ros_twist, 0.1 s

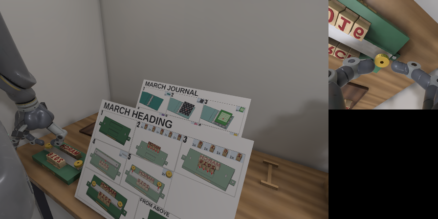R 272 422 848, 13 14 -98, -69 73 1, 27, tips 0 -26 157, 30 113 167, 0 24 160, -30 116 164. Base. Camera 159 -292 1265, 67 62 -42, 69 -73 2

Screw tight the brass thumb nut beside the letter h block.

twist: {linear: {x: 0.000, y: 0.000, z: 0.000}, angular: {x: -0.08, y: 0.03, z: 0.18}}
gripper: {position: 0.026}
thumb: {thumb_x: 0.000, thumb_y: 0.000, thumb_z: 0.000}
index: {index_x: 0.000, index_y: 0.035, index_z: -0.035}
middle: {middle_x: 0.000, middle_y: 0.000, middle_z: 0.000}
ring: {ring_x: 0.000, ring_y: 0.007, ring_z: -0.009}
cmd_vel: {linear: {x: 0.000, y: 0.000}, angular: {z: 0.00}}
